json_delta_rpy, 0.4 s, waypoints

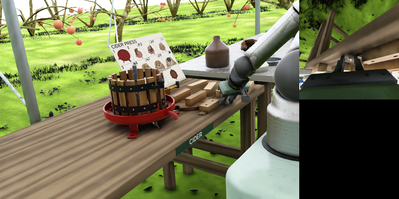R 438 -418 17, 52 -37 -77, 57 82 0, 27. Base. Camera -137 687 445, 64 -70 -30, -76 -64 -10

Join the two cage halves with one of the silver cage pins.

{"arm": {"grip": 0.00}}
